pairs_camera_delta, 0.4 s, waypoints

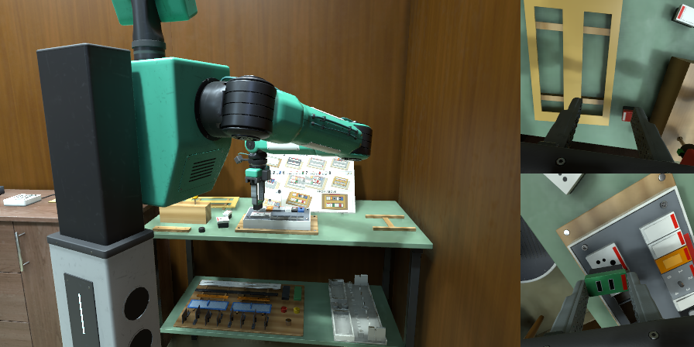R -7 96 1298, 1 98 19, 44 -17 88, 44. L -245 6 1534, 1 98 19, -14 19 -97, 56. Base. Camera 459, -2 -98 -20

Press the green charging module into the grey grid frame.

R: position x=+57 y=+13 z=-3 rotation rx=-0.3 ry=-17.4 rz=-3.5 grip=-16 | L: position x=+0 y=+0 z=+0 | base forward=+0 left=+0 turn_left=+0.0
